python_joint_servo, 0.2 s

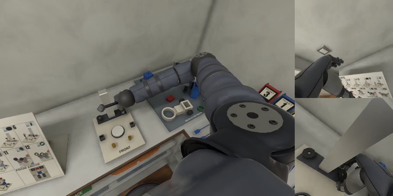R joints 67 49 -99 111 27 -70 94, 518 -209 46, 0 1 -100, 97 -24 0, 40, tips 15 19 124, 24 73 125, 6 73 125, -10 41 66, -21 39 60. L joints 103 47 -70 104 75 -96 54, 550 200 443, 0 0 -100, -100 0 0, 96, tips 15 12 123, 21 -106 124, 4 -106 125, -13 -107 122, -28 -104 102. Torso joints 738. Base. Head -40 50. Camera 109 -49 644, 49 -41 -77, -64 -76 0
right.servo_j([1.174, 0.858, -1.725, 1.937, 0.467, -1.220, 1.648])
right.gripper.move(0.040)
right.move_thumb(0.015, 0.019, 0.124)
right.move_index(0.024, 0.073, 0.125)
right.move_middle(0.006, 0.073, 0.125)
right.move_ring(-0.010, 0.041, 0.066)
right.move_little(-0.021, 0.039, 0.060)
left.servo_j([1.801, 0.817, -1.228, 1.815, 1.306, -1.668, 0.937])
left.gripper.move(0.096)
left.move_thumb(0.015, 0.012, 0.123)
left.move_index(0.021, -0.106, 0.124)
left.move_middle(0.004, -0.106, 0.125)
left.move_ring(-0.013, -0.107, 0.122)
left.move_little(-0.028, -0.104, 0.102)
torso.move(0.738)
base.move(0.000, 0.000, 0.000)
head.move(-0.701, 0.880)

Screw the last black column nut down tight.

right.gripper.move(0.035)
right.move_thumb(0.015, 0.023, 0.125)
right.move_index(0.024, 0.072, 0.125)
right.move_middle(0.006, 0.072, 0.125)
head.move(-0.700, 0.877)
